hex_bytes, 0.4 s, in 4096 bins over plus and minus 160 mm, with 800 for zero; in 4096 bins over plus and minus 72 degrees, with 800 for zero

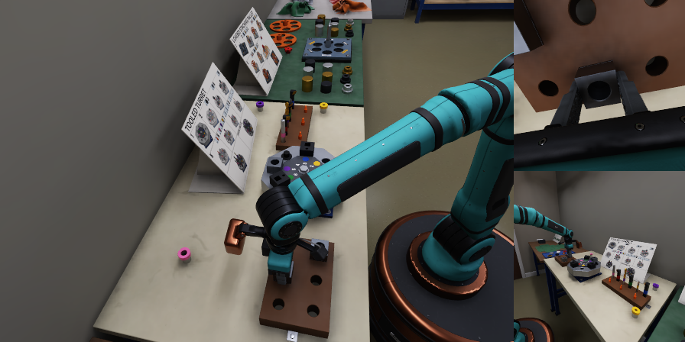R 13 711 386, 0 100 0, -22 0 -98, 44. Camera 1573, -5 69 72, 100 7 0

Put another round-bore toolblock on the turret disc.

8027FD674802803800B5B
